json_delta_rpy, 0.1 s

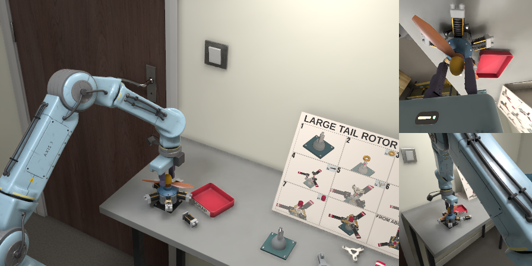R 606 -124 105, 0 0 -100, 100 -5 0, 36. Camera -461 -842 1092, 73 42 -54, 51 -86 2

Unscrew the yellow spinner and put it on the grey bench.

{"arm": {"position": {"x": -1.8, "y": -2.8, "z": 0.7}, "rotation": {"roll": 0.0, "pitch": 0.0, "yaw": -11.6}}}
